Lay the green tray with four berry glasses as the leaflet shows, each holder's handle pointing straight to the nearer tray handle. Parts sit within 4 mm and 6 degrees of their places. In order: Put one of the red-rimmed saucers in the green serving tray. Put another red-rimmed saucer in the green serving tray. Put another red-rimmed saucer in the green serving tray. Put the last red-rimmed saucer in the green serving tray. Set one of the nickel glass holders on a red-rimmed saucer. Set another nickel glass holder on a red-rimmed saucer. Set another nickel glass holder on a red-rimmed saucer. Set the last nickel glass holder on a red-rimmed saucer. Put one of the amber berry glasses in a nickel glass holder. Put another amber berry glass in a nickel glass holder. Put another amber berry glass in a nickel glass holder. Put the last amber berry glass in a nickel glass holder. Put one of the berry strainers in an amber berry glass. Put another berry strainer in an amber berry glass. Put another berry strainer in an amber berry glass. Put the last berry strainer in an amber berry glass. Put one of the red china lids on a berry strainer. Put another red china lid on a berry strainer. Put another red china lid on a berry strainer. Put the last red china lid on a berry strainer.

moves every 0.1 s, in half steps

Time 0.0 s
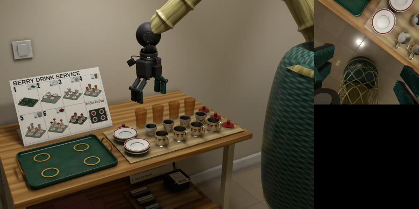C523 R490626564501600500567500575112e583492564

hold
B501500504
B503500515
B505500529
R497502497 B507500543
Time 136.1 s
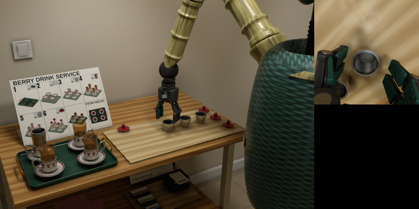C523 R511681639500600500415500553077e550511618

R504526501
R502518499
R499510498
R500506500
hold
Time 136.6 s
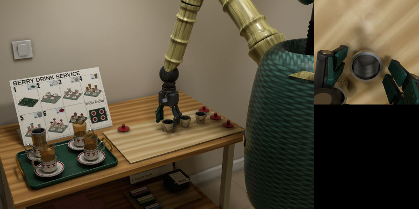C523 R511685639500600500415500553077e547514619

hold
R501498498500500500473
hold
hold
hold
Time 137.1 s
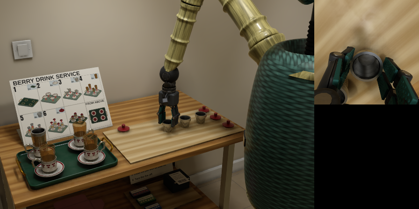C523 R511685639500600500415500553056e547514620

hold
hold
R498488499
R495472495e507478481
R481450485
R465436472
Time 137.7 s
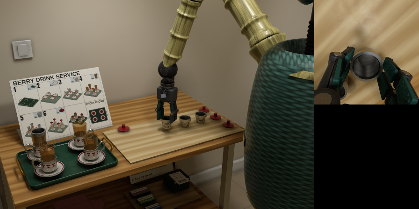C523 R508678637500600500415500553056e549510616

R447438459
R431446449
R421458441
R418466438
R418474438
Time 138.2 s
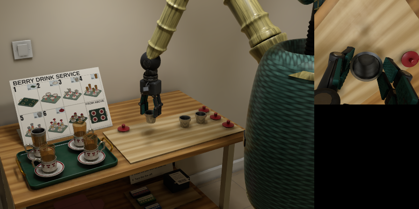C523 R489665622501600500415500553056e544502601

R416478439
R416482437
R413480435
R416480437
R418480438
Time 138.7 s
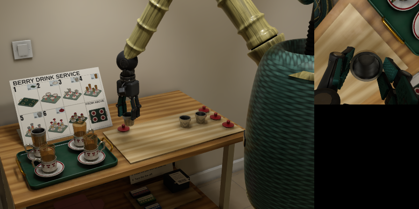C523 R466660605501600500415500553056e533503588

R416482439
R416482437
R416480437e461510451
R416480437
R416480437
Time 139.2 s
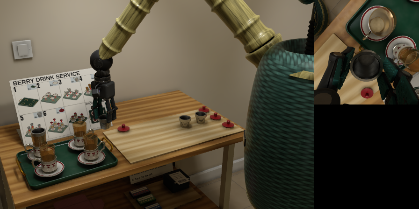C523 R442655587501600500415501553056e522506575

R416482439
R416482439
R418480438
R417480436
R416482439
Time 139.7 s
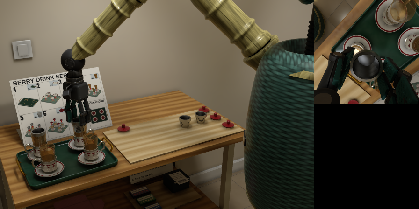C523 R420650570501600500415501553056e511513563

R416486437
R416492437
R418502438
R423510443
R445518460
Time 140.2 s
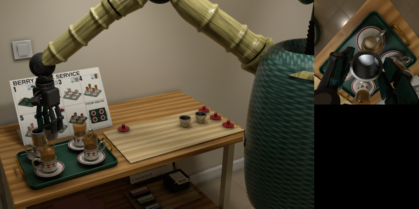C523 R398650554501600500415501553056e499525553

R469520478
R489512491
Re500502492
hold
hold
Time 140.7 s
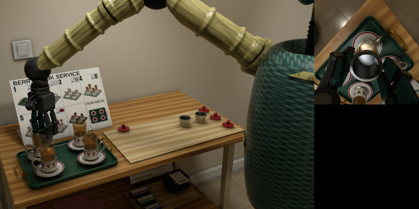C523 R395652552500600500415500553056e496529550

R498512499
R495526497
R495538497
R498542499
R502542499
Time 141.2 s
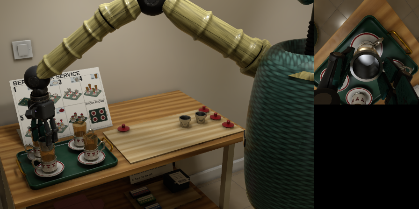C523 R394661551501600500415500553056e493534550

R500534500
R500526500
R502516499
R502506499
hold
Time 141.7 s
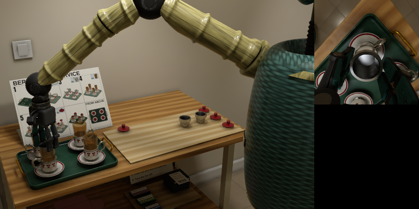C523 R395666551500600500415500553056e492537550

hold
hold
R500500500501500502518
hold
hold
hold
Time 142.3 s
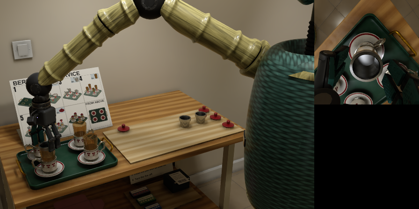C523 R395666551500600500415500553074e492537550

R500494500
R502484501
R512472507
R525462516
R544462531
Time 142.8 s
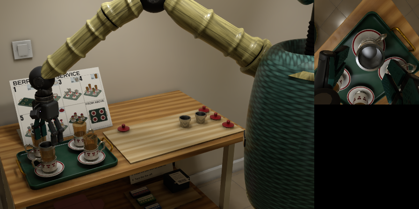C523 R398660554499600500415499553074e495532551

R566468548
R580482556
R583494558
R585502559
R585508559
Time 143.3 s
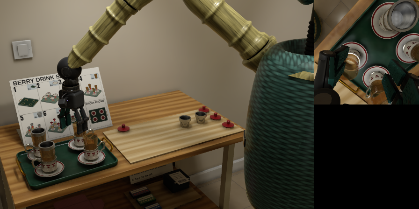C523 R420657570499600500415499553074e507517561

R586510561e537468535
R584510561
R585510559
R583508558
R583510560499502498503
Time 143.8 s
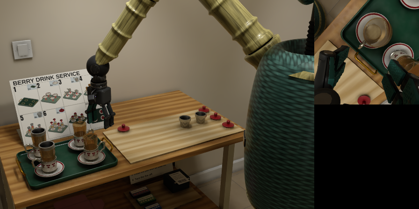C523 R443660587499600500415499553074e518509573

R583510560
R583510560
R583510558
R585510557
R585510559
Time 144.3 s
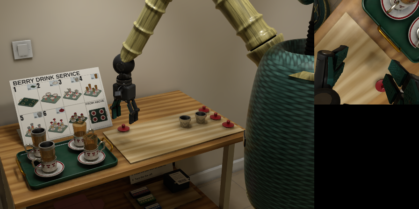C523 R466663603499600500415500553077e529505586

R583510560
R583510560
R583510558e536492533
R583510560e538492533
R583510558e542496538
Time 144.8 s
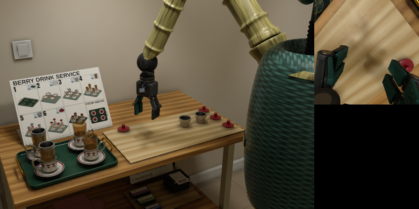C523 R489666620499600499415500553077e542502598

R583510558e545498541
R583510560e547498541
R583510560e549500540
R583512558e549504540
R583514558e547506541
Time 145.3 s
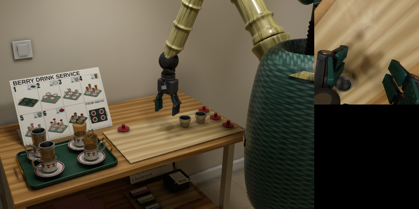C523 R512669636499600499415500553077e556502611

R583520558e543510542
R578526555e539514541
R565528546e529518535
R547528534e514518529
R529520521e503514518
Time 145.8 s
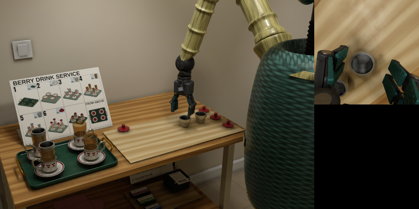C523 R529676649499600499415500553077e567507622

Re497506505
R502500499
hold
hold
R507516502
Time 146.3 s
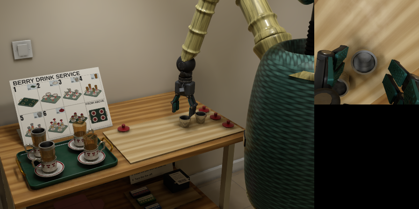C523 R530677650500600500415500553077e567507623

R512532505
R508534506
R503526503502498499500
R502518499
R499510498
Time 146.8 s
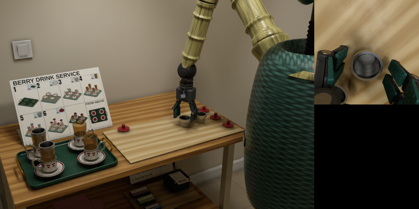C523 R532685651500600500415500553077e562513627

hold
hold
R499500498500500500473
hold
hold
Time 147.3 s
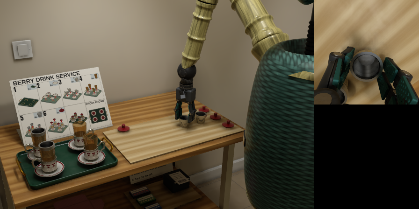C523 R532685650500600500415500553056e562513627

hold
hold
hold
R499486498
R495470497
R481450491
